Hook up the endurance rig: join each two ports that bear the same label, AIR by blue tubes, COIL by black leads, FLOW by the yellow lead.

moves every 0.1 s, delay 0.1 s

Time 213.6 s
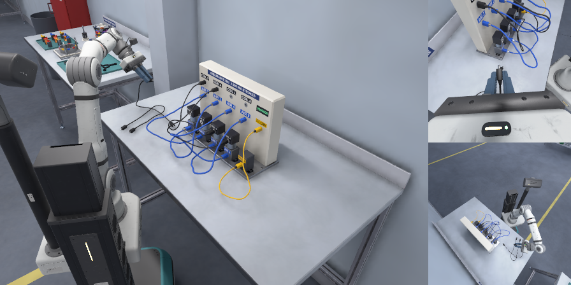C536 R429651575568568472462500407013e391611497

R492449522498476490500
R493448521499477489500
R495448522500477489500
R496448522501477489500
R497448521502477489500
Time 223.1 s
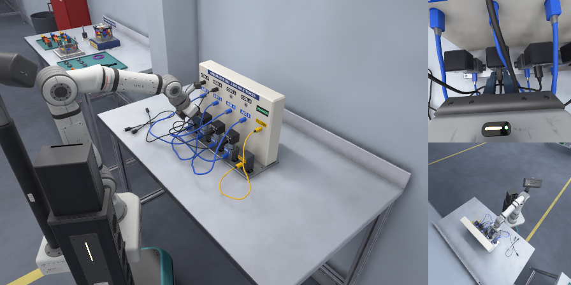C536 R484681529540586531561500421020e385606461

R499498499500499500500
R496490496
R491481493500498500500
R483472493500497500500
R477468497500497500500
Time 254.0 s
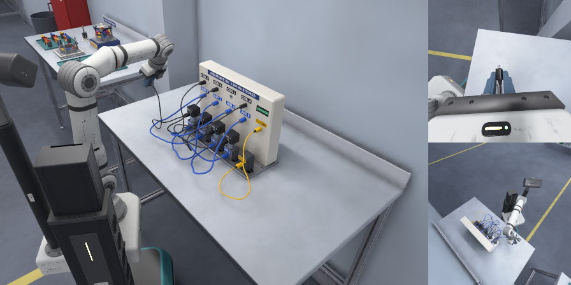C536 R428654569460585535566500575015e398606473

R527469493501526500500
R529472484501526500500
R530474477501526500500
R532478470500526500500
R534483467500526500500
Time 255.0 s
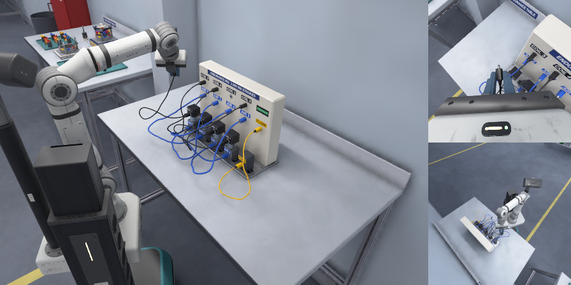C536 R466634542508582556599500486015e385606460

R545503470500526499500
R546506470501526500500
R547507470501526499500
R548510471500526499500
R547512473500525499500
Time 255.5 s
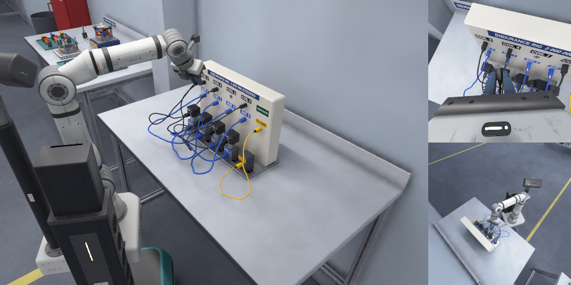C536 R490636526533581548582500443015e386606462

R544518480500522499500
R538524488500518499500
R529526496500512500500
R520522500500508500500
R512514502
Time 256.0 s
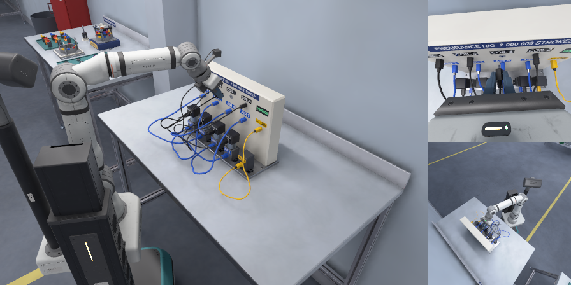C536 R507646521545581538563501423015e392606465

R506507503
R503503502
hold
R501499501
hold
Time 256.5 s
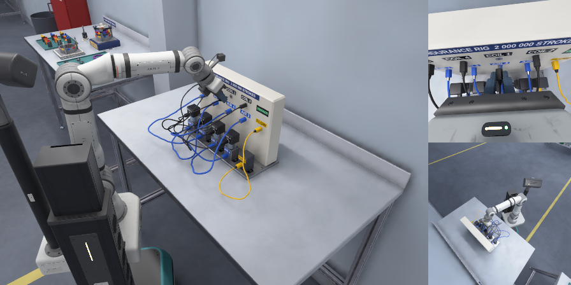C536 R509649521546581536562500421015e395606466

hold
R500500500
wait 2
R503501501
R506502503
R509502506
R510501507
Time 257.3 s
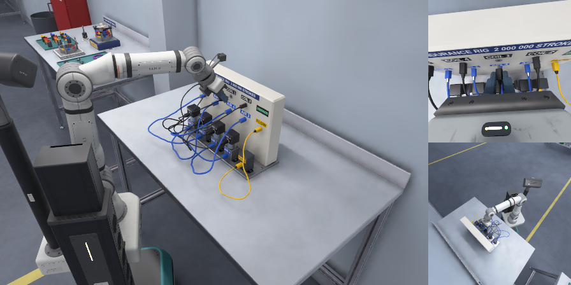C536 R511650522546581536562500421015e398606467

R510500508
R510500508
R511500509500500499500
R512500509
R511500508
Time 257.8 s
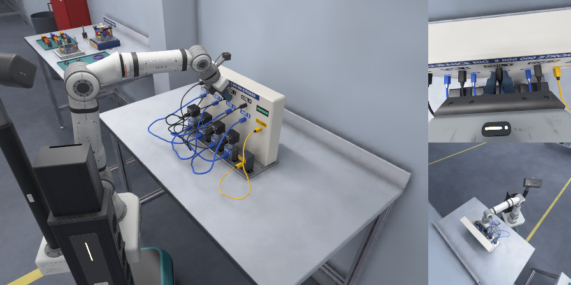C536 R514650525545582535562500421015e402606469

R513500510
hold
hold
R509500507
R504500503
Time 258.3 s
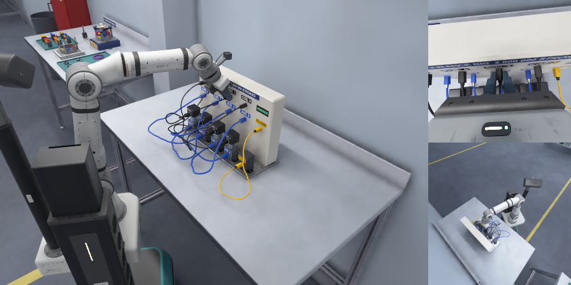C536 R514650525544583535562500421015e403606469

R501500501
R500500500
hold
hold
R500500500500500500515
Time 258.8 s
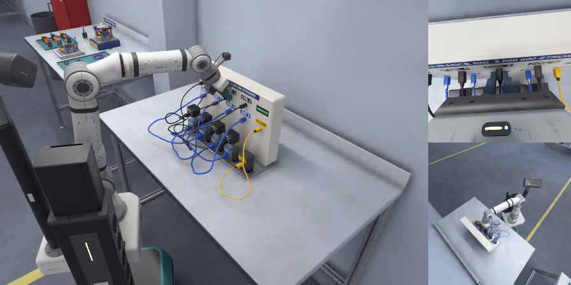C536 R514650525546581536562500421015e401606469

hold
R500499500
R499498499500500499500
R495492496
R490485493
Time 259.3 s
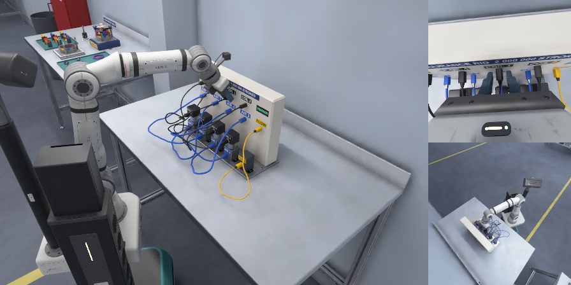C536 R514649525546581536562500421030e400606468

R485476488499500501500
R480470485498500502500
R474465480497501504500
R470465477495501507500
R469467476494500508500
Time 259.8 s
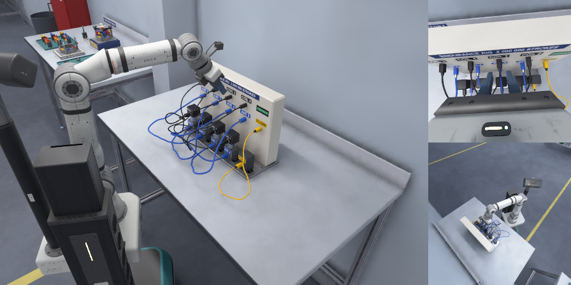C536 R505637518544583534562499421030e394606466

R471470478494500508500
R477476483495500506500
R485485489496500505500
R494494495
R500499499
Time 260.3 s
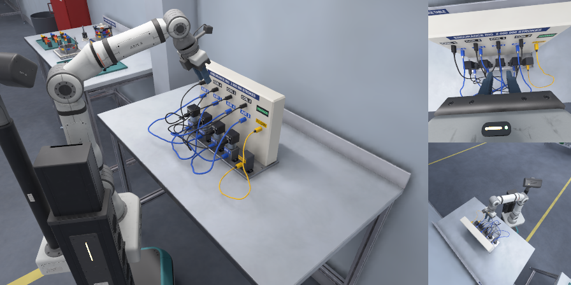C536 R492623508534591526561499421030e391606465

hold
R501501501
hold
hold
hold
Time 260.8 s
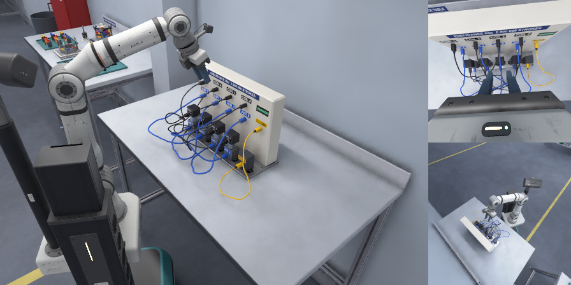C536 R492623508534591525561499421030e391606465

hold
hold
hold
hold
hold
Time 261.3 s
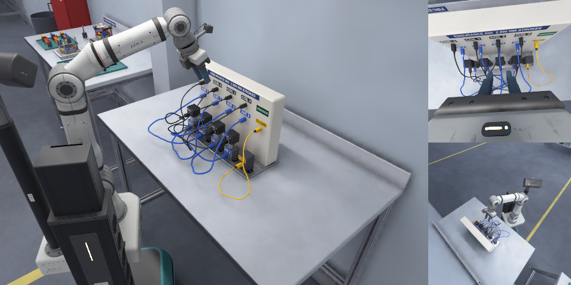C536 R492623508534591525561499421030e391606465

done
